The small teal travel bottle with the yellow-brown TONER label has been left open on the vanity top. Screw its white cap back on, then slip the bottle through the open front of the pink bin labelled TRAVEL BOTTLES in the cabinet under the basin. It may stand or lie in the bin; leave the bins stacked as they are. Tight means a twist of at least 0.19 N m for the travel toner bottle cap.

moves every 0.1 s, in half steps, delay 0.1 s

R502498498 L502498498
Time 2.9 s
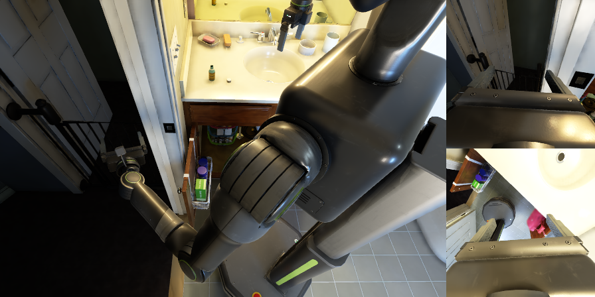C553 R567618461500600500567500574110e613510437 L418665384460511591592513538110e494660285

hold
R502496500500498502500
R504494502500492504500
R504494504498488506500
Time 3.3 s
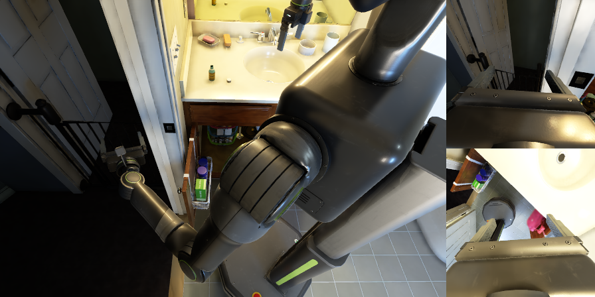C553 R567617462498600500565501576110e615511437 L418665384460511591592513538110e494660285

R506492508498484508500
R507490512499478512500
R507490514501474514500
R507492516501470516500
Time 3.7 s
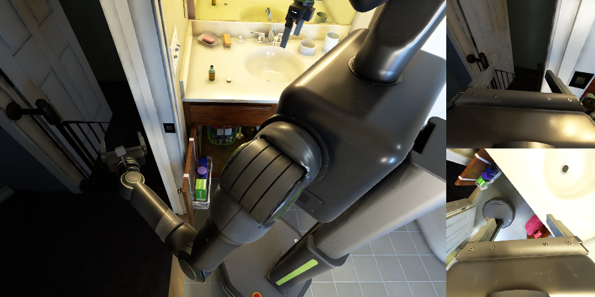C553 R568616465490600498552507585110e627518440 L418665384460511591592513538110e494660285

R507494516501466518500
R505496516501462520500
R503500514503460520500
R501504512505458522500
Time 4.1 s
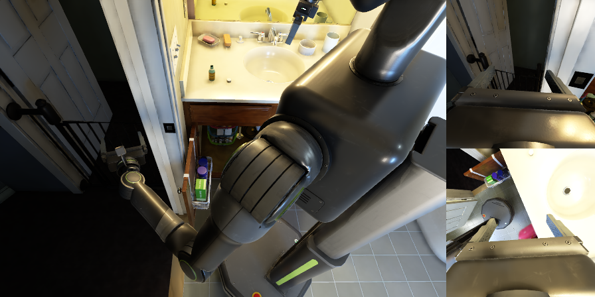C553 R568615469477597494525512596110e642533443 L418665384460511591592513538110e494660285

R499508512507456524500
R494512510507456524500
R490516506509456524500e527596513
R484520503509456524500e523610517
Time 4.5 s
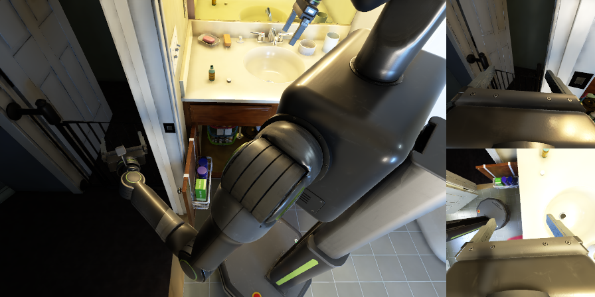C553 R566618472462592489489508599110e652555447 L418665385460511591592513538110e494659285

R476522499511456526500
R472522495511458524500
R468520493511460524500
R466520492511462522500
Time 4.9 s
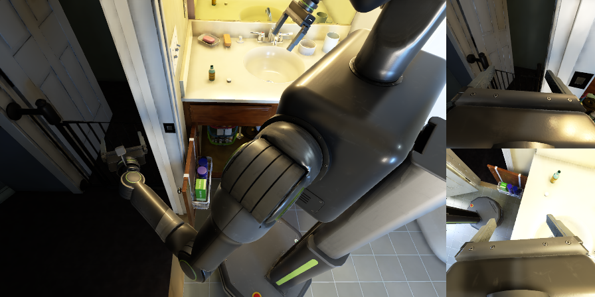C553 R560624473451585481458495590110e653580450 L418665384460511591592513538110e494660285

R465520488511466520500
R463518486509470520500
R467514487509474518500
R471510487509478514500
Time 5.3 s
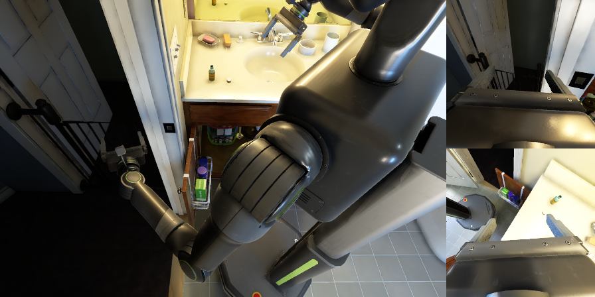C553 R552628471444579475439481577110e647597451 L418665384460511591591513538110e494660285

R477506489506482510500
R484504491504488508500
R492502492502494504500
hold
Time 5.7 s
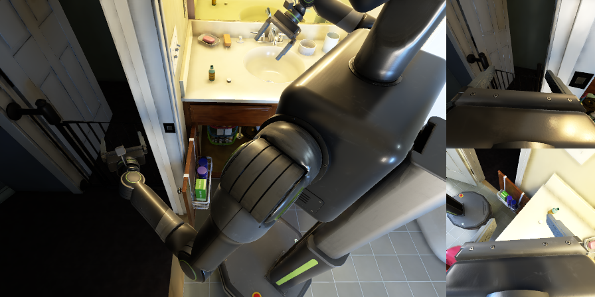C553 R548629469442577472433475570110e643604452 L418665385460511591592513538110e494660285

R500498496
hold
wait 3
R502496496
R502496494
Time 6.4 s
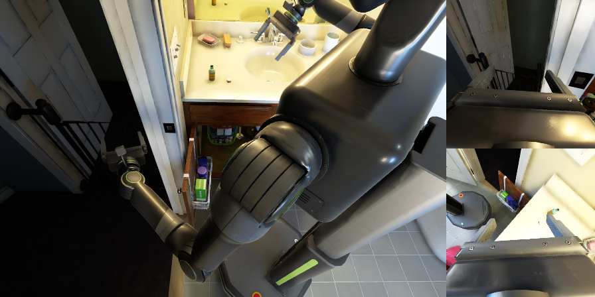C553 R548629469442577472433475570110e643604452 L418665384460511591592513538110e494660285

R502496494
hold
hold
R492506500504492504460
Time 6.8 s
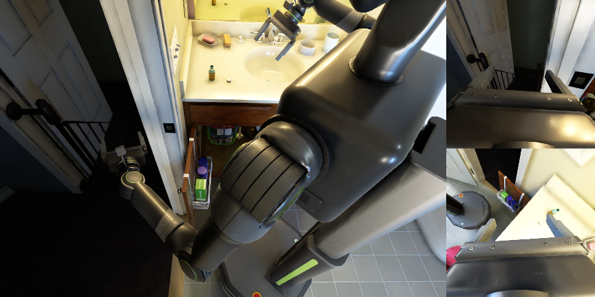C553 R548629469442577472433475570110e643604452 L418665384460511591592513538110e494660285

R482516507510484506460
R467530518520474509460
R453544530529466511500
R438562541536460508460
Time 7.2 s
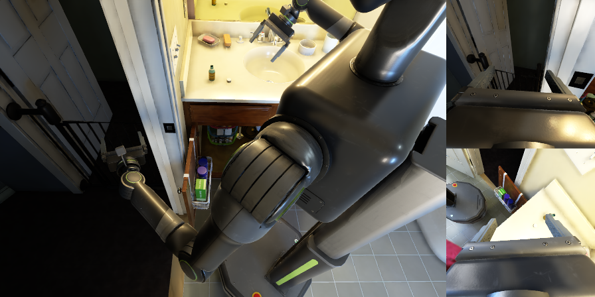C553 R541636474443577471423462552091e631617452 L418665384460511591591513538110e494660285

R426572547544456502460
R422576552548454492465
R426576553547454484500
R434572551547452472500
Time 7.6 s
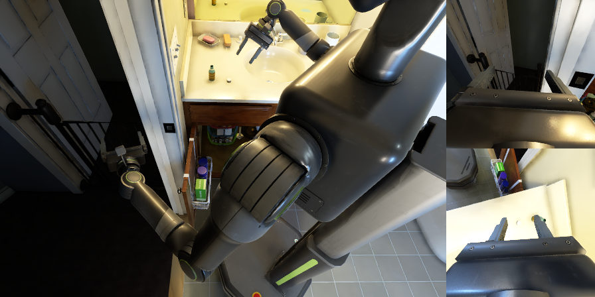C553 R525653485455587480411456508043e601630451 L418665385460511591591513538110e494660285

R448564544544450460500
R466546534538454454500
R481530523530460455500
R493516514520472465500
